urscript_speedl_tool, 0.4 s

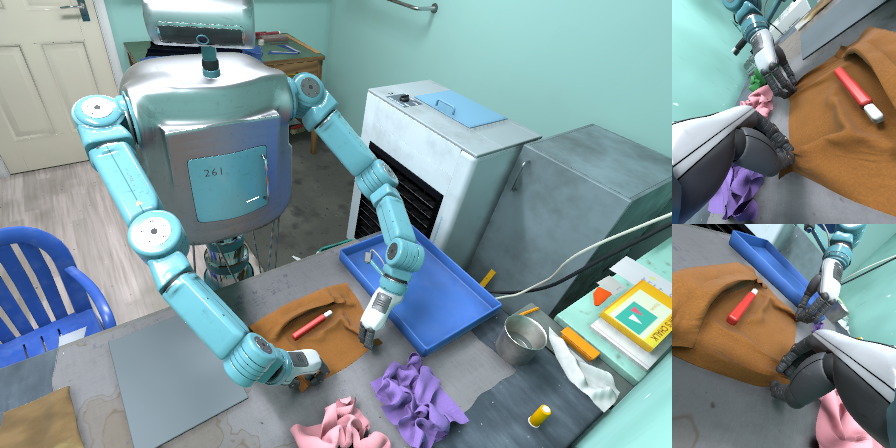R -1 801 422, 2 100 3, 89 -3 45, 17, tips 16 35 121, 21 64 123, 4 70 124. L 150 784 530, 1 100 -2, 47 2 88, 0, tips 15 -44 122, 19 -57 125, 4 -55 124. Base. Camera 814, 6 64 77, 100 -9 0

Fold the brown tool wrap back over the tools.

speedl(in_tool([0.000, 0.000, 0.000, 0.00, 0.00, 0.00]), a=5) # right
rq_move(204) # right
set_thumb([-0.004, -0.013, 0.007]) # right
set_index([0.000, 0.001, 0.003]) # right
set_middle([0.000, -0.008, 0.002]) # right
speedl(in_tool([0.000, 0.000, 0.000, 0.00, 0.00, 0.00]), a=5) # left
rq_move(255) # left
set_thumb([0.000, 0.000, 0.000]) # left
set_index([0.000, 0.000, 0.000]) # left
set_middle([0.000, 0.000, 0.000]) # left
set_base([0.000, 0.000, 0.000])
